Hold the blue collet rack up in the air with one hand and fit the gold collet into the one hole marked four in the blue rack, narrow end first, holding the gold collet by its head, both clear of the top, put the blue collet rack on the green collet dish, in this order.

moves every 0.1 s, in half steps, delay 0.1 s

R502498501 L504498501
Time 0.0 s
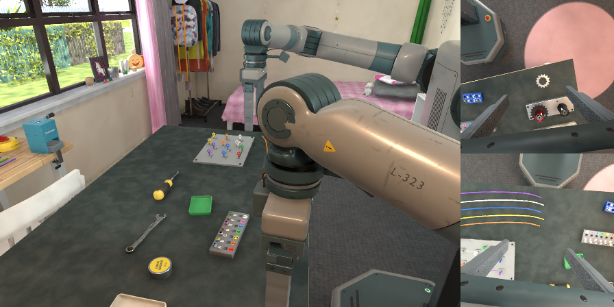C525 R519583485500600500470500405128e572528551 L519592329500600500470500405128e585545279

R502496501 L504496501
R502488501e498492496 L504488501e500482500
R503478502e498480499 L503476499e500470500
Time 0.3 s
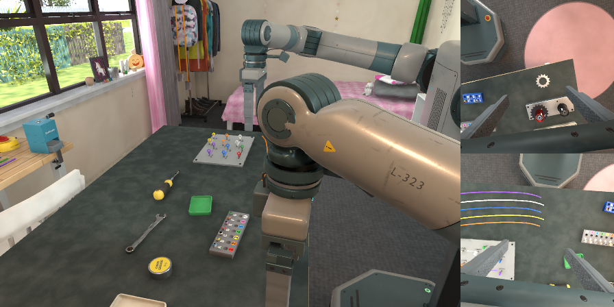C525 R519583485500600500470500405128e572528550 L519592329500600500470500405128e585545279

R503464502e498468499 L503464499e500458500
R504454501e498456499 L503452499e500446500
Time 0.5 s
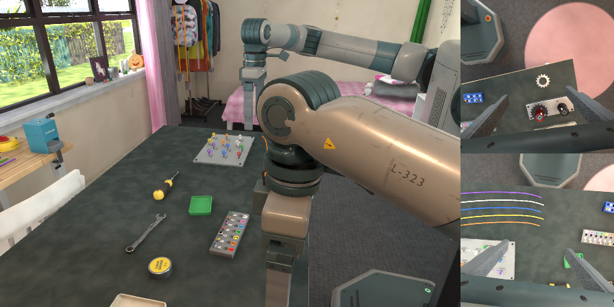C525 R519582485500600500470500405128e572526550 L519591329500600500470500405128e585544279

R504444501e498448496 L504442501e500436500
R502432501e498442496 L504432501e500424500
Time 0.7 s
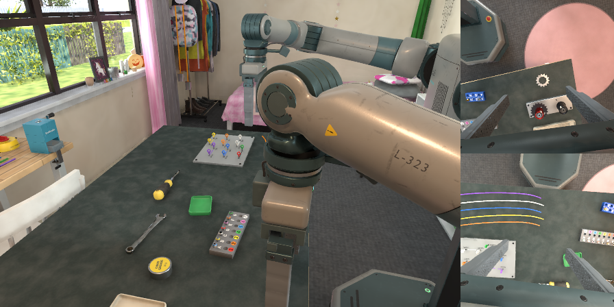C525 R519578485500600500470500405128e572523551 L518587329500600500470500405128e585540279

R502432501e498440496 L504432501e500424500
R502434501e498440496 L504432501e500426500
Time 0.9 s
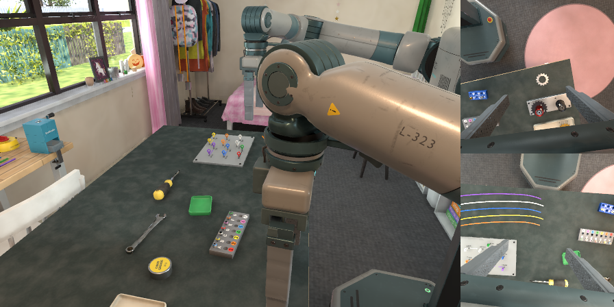C525 R519573485500600500470500405128e572518550 L518582329500600500470500405128e584535279

R504436501e498440496 L504436501e500428500
R504438501e498442496 L506438499e501432498
